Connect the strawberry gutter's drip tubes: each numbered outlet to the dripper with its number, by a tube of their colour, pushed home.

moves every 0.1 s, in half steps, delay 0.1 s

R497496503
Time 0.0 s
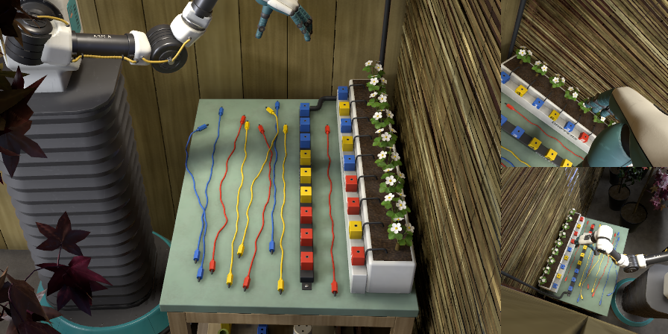C540 R513705616500600500600500502096t515488623i521606624m504606625r487607622l472604602e438715620

R497490503
R497476503e499480498
R496458501e499462498
R498446501e497450497
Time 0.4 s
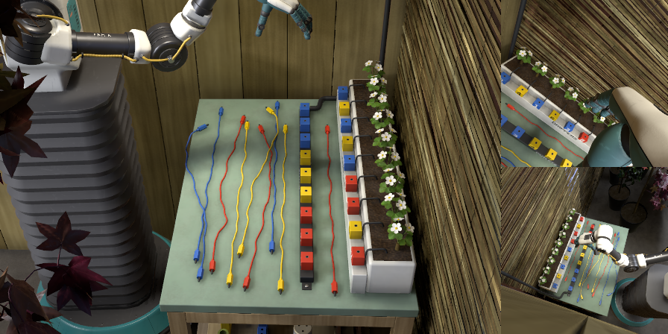C540 R513700616500600500600500502096t515488623i521606624m504606625r487607622l472604602e438712620

R498458501e495456497
R499476503e496472499
hold
hold
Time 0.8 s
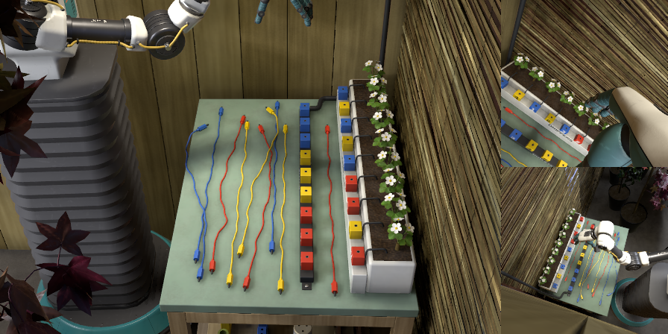C540 R513695616500600500600500502096t515488623i521606624m504606625r487607622l472604602e438705619

hold
hold
hold
E499499
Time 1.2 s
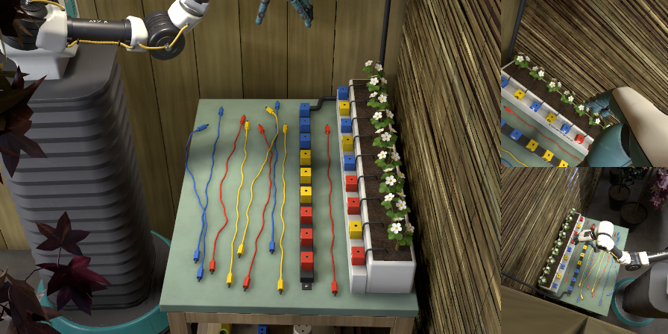C540 R513695616500600500600500502096t515488623i521606624m504606625r487607622l472604602e438705619

E484494
E459485
E436476
E430474
E447480
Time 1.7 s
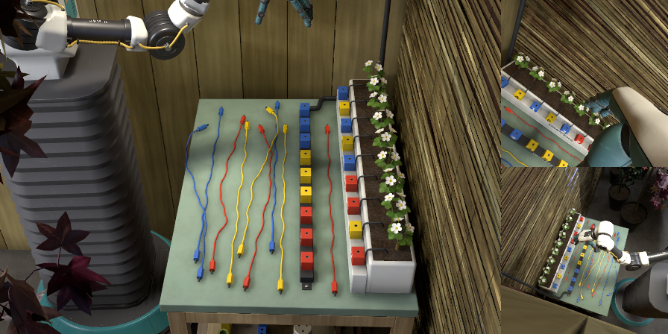C540 R513695616500600500600500502096t515488623i521606624m504606625r487607622l472604602e438705619

hold
hold
hold
hold
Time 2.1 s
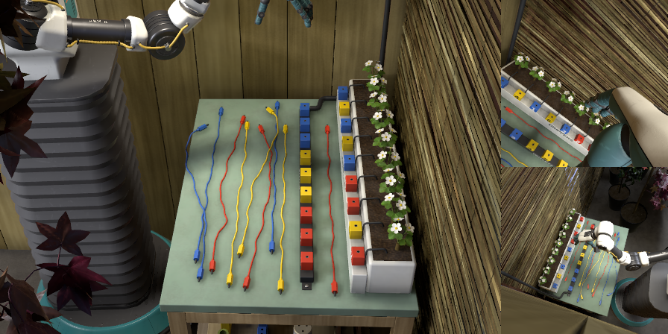C540 R513695616500600500600500502096t515488623i521606624m504606625r487607622l472604602e438705619

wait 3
Ri499500500m500495500r500499500
Ri497500500m500471496r500482501l500495503
Ri495500500m501447477r501452490l503467506
Rm502449460r502439461l507440489
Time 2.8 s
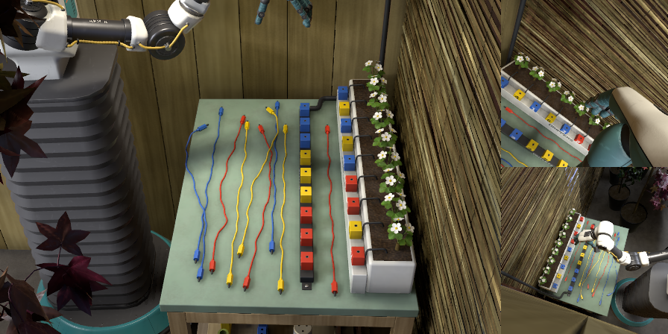C540 R513695616500600500600500502093t515488623i519606624m504585623r488593623l472600605e438705619

Ri497500500m502471457r502459450l507445459
Rm501491473r501485464l502473455
Rm500499490r501498482l501496471
Rm500500497l500501491
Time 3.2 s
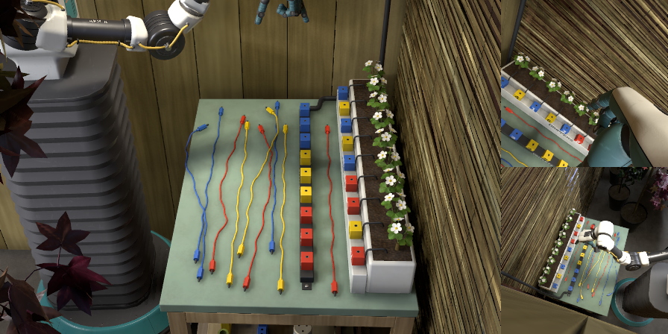C540 R513695616500600500600500502072t515488623i515605624m506544576r490540572l478538565e438705619

Rr500500495l500501497
Rr500500498l500500499 B499496503
B498490510
B496481518
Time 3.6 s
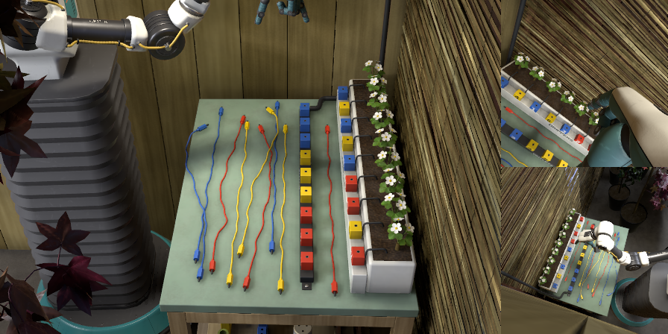C540 R513695616500600500600500503072t515488623i515605624m506544575r490540566l478539560e438705619

B495473526
B494465533
B493459539
B492454542
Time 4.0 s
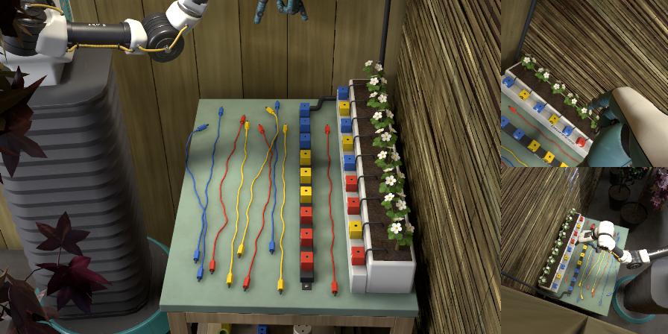C540 R512695617500600500599500511072t515488623i515605624m506544575r490540566l478539560e437705612

B492451546
B492449548
B492448550
B492448550
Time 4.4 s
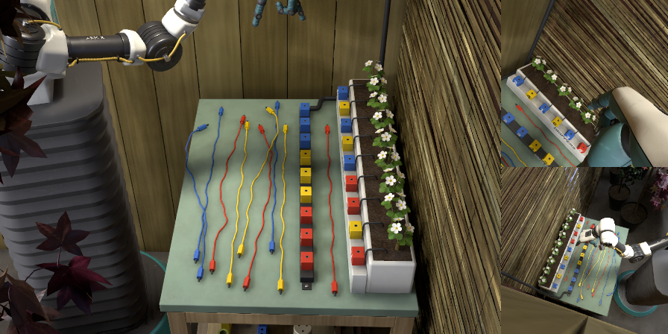C540 R511695616500600500597500524072t515488623i515605624m506544575r490540566l478539560e437705602

B492450548
B492453544
B493458539
B494465534
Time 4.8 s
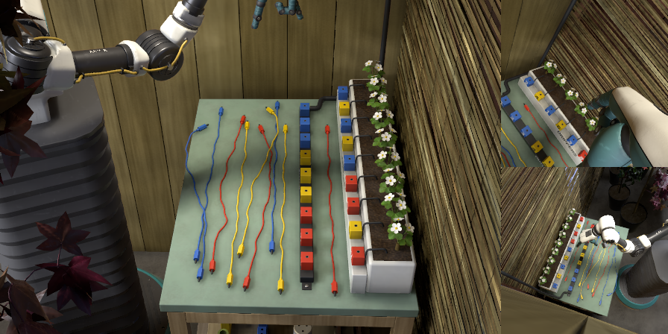C540 R510695615500600500593500536072t515488623i515605624m506544575r490540566l478539560e438705592

B495472527
B496480519
B498488511
hold
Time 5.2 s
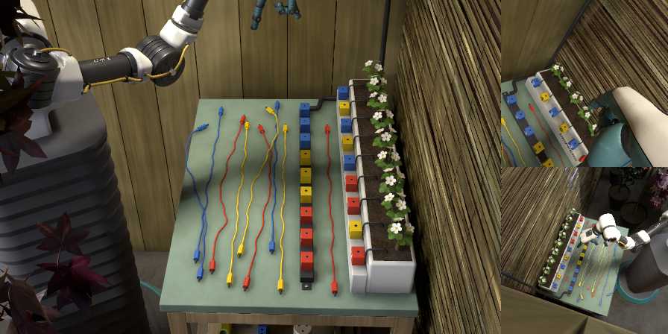C540 R509695615500600500590500543072t515488623i515605624m506544575r490540566l478539560e439705588

hold
hold
hold
hold
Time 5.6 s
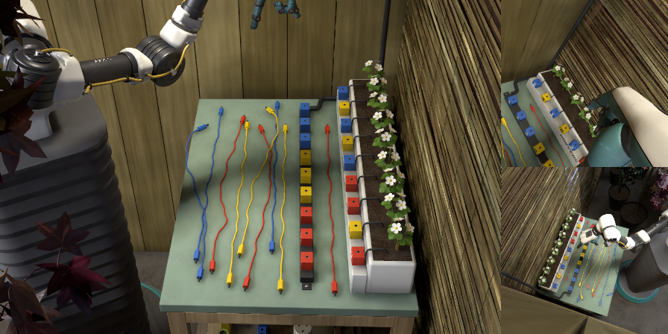C540 R509695616500600500590500543072t515488623i515605624m506544575r490540566l478539560e439705588

R509508486500500502500t500503501i500494501
R522522477501500504500t500512501i500484501
R543542460504500507500i500485501
R558556443504502511500t500512500i500487500
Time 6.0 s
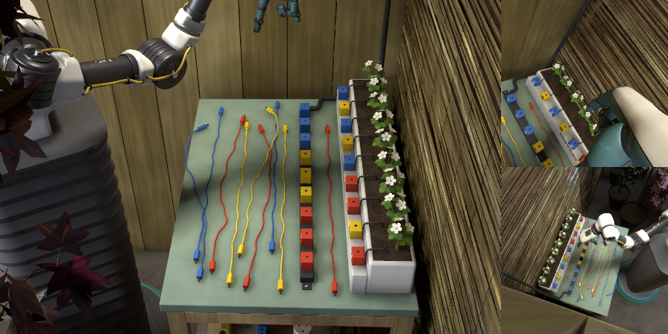C540 R512698612498600501590502543058t515496625i515593625m506544575r490540566l478539560e442707583

R564568427507502513500t500511500i500487500
R561570420507504513500t500513500i500488500
R553568411509506512500t500512500i500488500
R546566407509510512500t500511500i500488500
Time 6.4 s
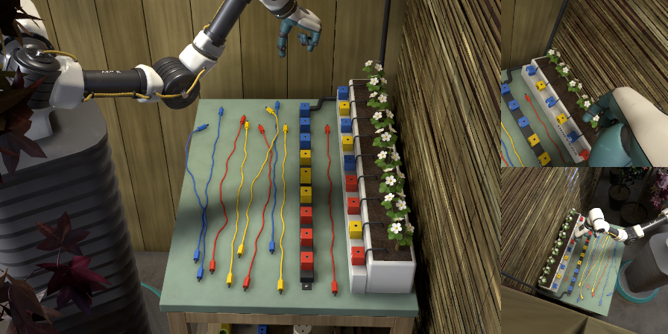C540 R525712598489599505591508541035t515511624i515577625m506544575r490540566l478539560e451714567

R539564404511512512500t500510500i500489500
R534562401511512512500t500509500i500495500
R529562394511514512500t500510500i500497500
R524558391511516512500t500503499i500494499m500500499l501501499
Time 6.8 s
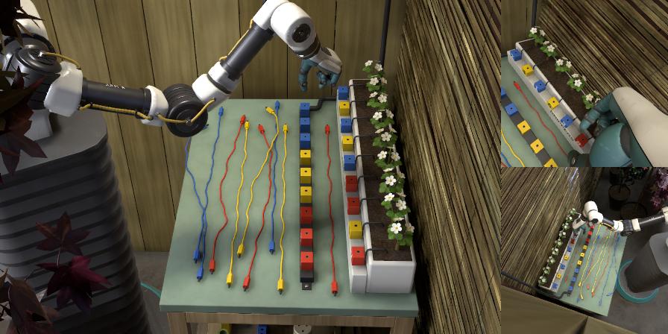C540 R533725579481597513593514535018t515523624i515566625m506544574r490540566l478539560e455720548

R518558390510520510500t501516496i503481494m500500497r500501498l501501498
R512554389508522509500t500505499i500495499m500499500r500501500l501500500
R504558391507524505500t501515496i502489496m500500499r500500498l500500499
R498560392506524499500t499495502i498511503m500500502r500500501l500500501
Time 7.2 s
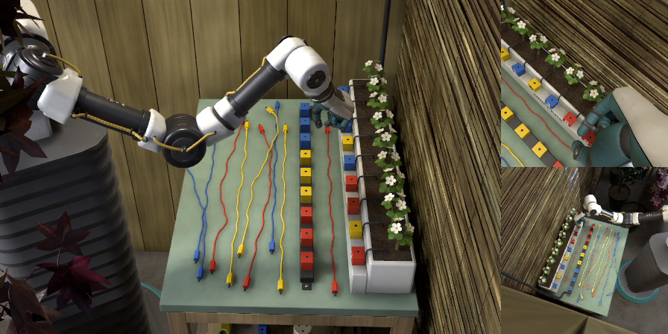C540 R537738557476594522595519523000t516534622i517555623m506543573r490541565l479539559e454725528

R493568399502528491500m500500501
R491576406497530484500r500500501
R487584417491532477500
R486588421488534470500
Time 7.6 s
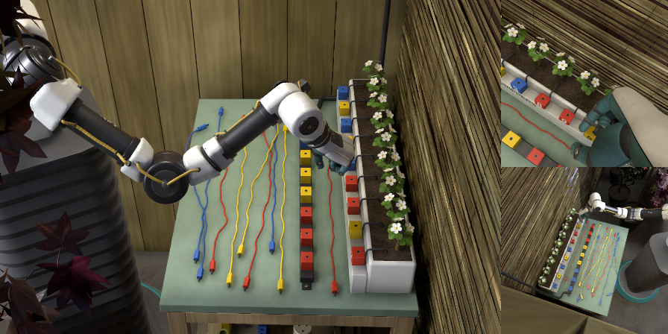C540 R536753537487596527599512505009t515530624i515563625m506544574r490540566l479539560e442735509

R489584419486536472500
R493578409487538478500
R500570404489542488500
R506570403489544498500
